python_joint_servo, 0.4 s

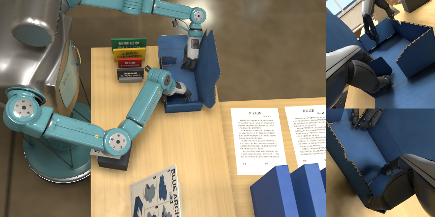R joints 75 9 -77 82 44 -79 42, 534 16 57, -12 -17 -98, 88 44 -19, 79, tips 19 13 125, 21 106 124, 3 108 126. L joints 66 22 -39 33 94 -83 -80, 583 208 16, -13 -23 -96, -24 95 -20, 0, tips 22 -42 122, 20 -54 126, 4 -48 122. Torso joints 273. Base. Camera 476 -663 1453, 2 41 -91, 99 10 6
right.servo_j([1.304, 0.156, -1.340, 1.437, 0.760, -1.385, 0.729])
right.gripper.move(0.079)
right.move_thumb(0.019, 0.013, 0.125)
right.move_index(0.021, 0.106, 0.124)
right.move_middle(0.003, 0.108, 0.126)
left.servo_j([1.155, 0.388, -0.685, 0.577, 1.642, -1.446, -1.398])
left.gripper.move(0.000)
left.move_thumb(0.022, -0.042, 0.122)
left.move_index(0.020, -0.054, 0.126)
left.move_middle(0.004, -0.048, 0.122)
torso.move(0.273)
base.move(0.000, 0.000, 0.000)

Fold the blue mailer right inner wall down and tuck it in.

right.servo_j([1.324, 0.096, -1.355, 1.358, 0.745, -1.461, 0.776])
right.gripper.move(0.063)
right.move_thumb(0.021, 0.021, 0.124)
right.move_index(0.022, 0.106, 0.124)
right.move_middle(0.003, 0.107, 0.126)
left.servo_j([1.174, 0.348, -0.699, 0.460, 1.627, -1.451, -1.457])
left.move_thumb(0.017, -0.051, 0.119)
left.move_index(0.020, -0.041, 0.121)
left.move_middle(0.004, -0.048, 0.124)
torso.move(0.272)
